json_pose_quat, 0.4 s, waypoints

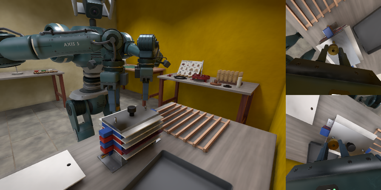R 474 -230 220, -2 0 -100, -53 85 1, 32. L 487 -77 219, 0 -1 -100, 63 -78 0, 33. Base. Camera 828 -519 406, -59 74 -31, 78 63 2
{"right": {"position": [0.474, -0.230, 0.220], "rotation": [0.009, 0.275, -0.961, -0.001], "gripper": 0.032}, "left": {"position": [0.487, -0.077, 0.219], "rotation": [0.003, 0.942, 0.334, -0.004], "gripper": 0.033}, "base": [0.000, 0.000, 0.000]}

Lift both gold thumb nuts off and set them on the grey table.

{"right": {"position": [0.474, -0.230, 0.233], "rotation": [0.010, 0.275, -0.961, -0.001], "gripper": 0.023}, "left": {"position": [0.488, -0.077, 0.232], "rotation": [0.003, 0.942, 0.335, -0.004], "gripper": 0.023}}
